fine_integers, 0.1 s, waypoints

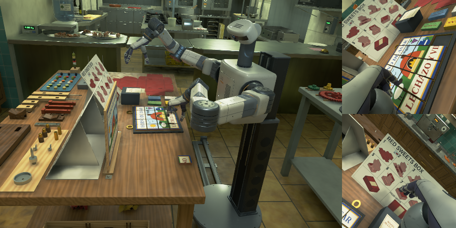R 535 -324 280, 0 0 -100, 100 0 0, 96, tips 15 -12 123, 21 106 124, 4 106 125, -13 107 122, -28 104 102. L 376 -29 69, 6 -5 -100, -77 64 -7, 40, tips 15 -9 125, 15 -85 126, 7 -44 74, -10 -40 66, -22 -39 60. Base. Camera 718 1161 667, -24 -87 -43, -97 23 6
53485,-32367,27970,-22201,-22222,-34,9600,1494,-1202,12307,2112,10565,12424,394,10633,12532,-1255,10668,12163,-2814,10436,10223,37591,-2944,6854,-13240,28109,-1043,4024,1482,-900,12460,1492,-8484,12569,661,-4363,7399,-1029,-4002,6596,-2167,-3886,5971,0,0,0

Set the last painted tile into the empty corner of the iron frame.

53446,-32381,27898,-22206,-22214,0,9600,1492,-1200,12307,2113,10562,12425,393,10631,12533,-1256,10666,12164,-2815,10434,10224,38484,5069,6854,-9168,29862,-692,4056,1489,-908,12461,1491,-8625,12563,663,-4370,7323,-1034,-3993,6599,-2141,-3885,5972,-9,-13,3
